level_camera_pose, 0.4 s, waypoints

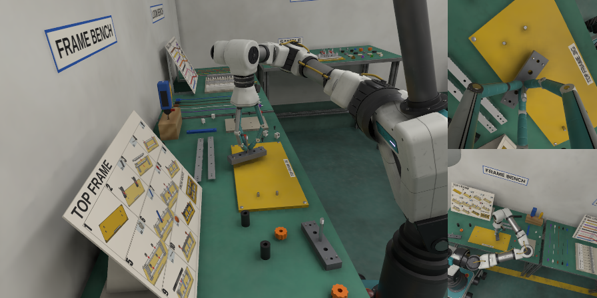R 42 450 877, 0 100 0, 47 0 -88, 3, tips 0 -7 199, 8 5 199, -8 4 199. Base. Camera 510, -3 46 89, 100 7 0
R510612469500600500547500412003t500500500i500500500m500500500 B500500500

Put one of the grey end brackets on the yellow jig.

R515612481500600501524501403000t500506498i490494496m511497496
